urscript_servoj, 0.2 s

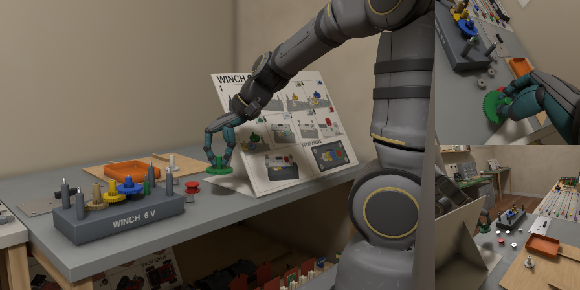R joints -24 -6 -40 120 31 39 -59, 448 -39 84, 1 1 -100, 92 39 1, 6, tips 13 29 104, 20 49 105, 5 48 105. Torso joints 387. Base. Camera -160 508 290, 73 -65 -20, -67 -75 -1
servoj([-0.4155, -0.1063, -0.6896, 2.0878, 0.5405, 0.6852, -1.0329])
rq_move(235)
set_thumb([0.013, 0.029, 0.104])
set_index([0.020, 0.049, 0.105])
set_middle([0.005, 0.048, 0.105])
set_torso([0.387])
set_base([0.000, 0.000, 0.0000])

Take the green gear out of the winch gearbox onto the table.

servoj([-0.4409, -0.0782, -0.7227, 2.2322, 0.7077, 0.5872, -1.2693])
rq_move(255)
set_thumb([0.013, 0.036, 0.102])
set_index([0.019, 0.045, 0.104])
set_middle([0.005, 0.046, 0.104])
